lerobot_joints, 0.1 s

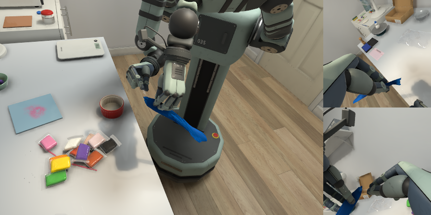R joints 137 -8 0 131 -48 93 31, 539 -93 248, 76 64 -6, 63 -72 29, 0, tips 12 34 106, 14 45 106, 6 38 53, -8 36 47. L joints 133 -10 60 69 71 -15 28, 580 -32 245, 14 -26 -96, -81 -59 4, 0, tips 11 -26 107, 17 -34 102, 6 -39 104, -11 -43 104. Torso joints 610. Camera 950 95 623, -68 -21 -70, -40 91 11
{"right_j1.pos": 137.4, "right_j2.pos": -8.2, "right_j3.pos": 0.2, "right_j4.pos": 131.2, "right_j5.pos": -48.4, "right_j6.pos": 92.6, "right_j7.pos": 31.5, "right_grip.pos": 0, "right_thumb_x.pos": 11.8, "right_thumb_y.pos": 34.2, "right_thumb_z.pos": 105.8, "right_index_x.pos": 14.0, "right_index_y.pos": 44.9, "right_index_z.pos": 106.0, "right_middle_x.pos": 5.6, "right_middle_y.pos": 37.9, "right_middle_z.pos": 53.0, "right_ring_x.pos": -8.2, "right_ring_y.pos": 35.7, "right_ring_z.pos": 47.3, "left_j1.pos": 133.4, "left_j2.pos": -9.7, "left_j3.pos": 60.0, "left_j4.pos": 69.2, "left_j5.pos": 71.3, "left_j6.pos": -14.9, "left_j7.pos": 28.3, "left_grip.pos": 0, "left_thumb_x.pos": 10.9, "left_thumb_y.pos": -25.5, "left_thumb_z.pos": 106.5, "left_index_x.pos": 16.9, "left_index_y.pos": -33.9, "left_index_z.pos": 102.3, "left_middle_x.pos": 5.5, "left_middle_y.pos": -39.0, "left_middle_z.pos": 104.3, "left_ring_x.pos": -11.4, "left_ring_y.pos": -43.4, "left_ring_z.pos": 104.0, "t1.pos": 610.2}

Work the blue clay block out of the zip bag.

{"right_j1.pos": 138.5, "right_j2.pos": -4.0, "right_j3.pos": 4.0, "right_j4.pos": 132.3, "right_j5.pos": -39.2, "right_j6.pos": 91.9, "right_j7.pos": 35.2, "right_grip.pos": 0, "right_thumb_x.pos": 15.9, "right_thumb_y.pos": 67.9, "right_thumb_z.pos": 88.8, "right_index_x.pos": 20.0, "right_index_y.pos": 13.7, "right_index_z.pos": 88.2, "right_middle_x.pos": 5.6, "right_middle_y.pos": 37.9, "right_middle_z.pos": 52.9, "right_ring_x.pos": -8.2, "right_ring_y.pos": 35.5, "right_ring_z.pos": 47.5, "left_j1.pos": 133.4, "left_j2.pos": -9.7, "left_j3.pos": 59.6, "left_j4.pos": 68.4, "left_j5.pos": 71.7, "left_j6.pos": -15.1, "left_j7.pos": 28.2, "left_grip.pos": 0, "left_thumb_x.pos": 16.1, "left_thumb_y.pos": -64.4, "left_thumb_z.pos": 89.3, "left_index_x.pos": 15.2, "left_index_y.pos": -23.6, "left_index_z.pos": 95.9, "left_middle_x.pos": 4.3, "left_middle_y.pos": -32.8, "left_middle_z.pos": 100.7, "left_ring_x.pos": -9.5, "left_ring_y.pos": -34.8, "left_ring_z.pos": 100.1, "t1.pos": 608.9}
